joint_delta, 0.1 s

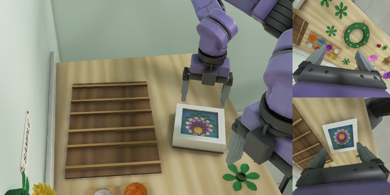R joints 127 69 63 136 -42 -105 47, 356 -223 140, 0 0 -100, -75 66 0, 94. L joints 144 6 36 64 10 -106 62, 559 107 315, 0 0 -100, 0 100 0, 94. Torso joints 675. Base. Camera 890 269 747, -43 -62 -66, -84 55 4

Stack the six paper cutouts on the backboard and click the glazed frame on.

R522454518430562471485500 L501500500501499501500500 B500500500
